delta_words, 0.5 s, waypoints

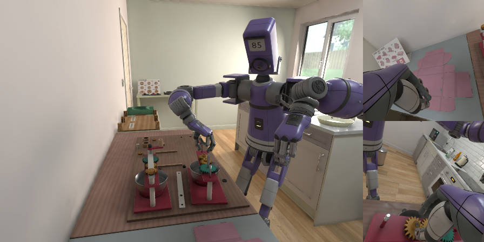R 103 368 833, 4 100 1, 92 -3 -39, 28, tips 15 25 124, 23 68 125, 7 68 125, -10 40 66. L 294 268 527, 0 100 0, 71 0 71, 0, tips 14 -41 124, 24 -50 125, 6 -50 125, -10 -41 61. Base. Camera 542, 0 28 96, 100 0 0

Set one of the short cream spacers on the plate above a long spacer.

R left 45 up 11 away 42 cw 19 open 1t500501500i500500500m500500500r500500500 L right 0t500497499i500501500m501502499r500500500 B500500500
